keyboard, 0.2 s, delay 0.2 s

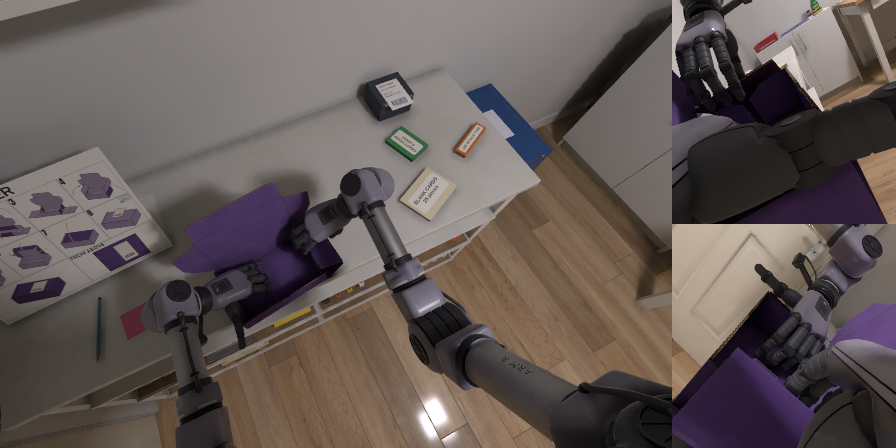R -46 769 306, -22 98 4, -85 -17 -49, 67, tips 15 6 124, 24 88 125, 5 89 125, -15 98 121, -37 88 109. L -209 835 178, 24 97 7, -78 23 -59, 72, tips 120 4 40, 24 -84 125, 5 -84 122, -14 -82 120, -42 -112 96. Base. Camera 1662, 0 91 42, 100 0 0

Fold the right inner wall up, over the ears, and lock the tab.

R> d14 r22 s1 k7 q2 j1 x4 middle 0 -1 0 ring 0 -1 0 L> x1
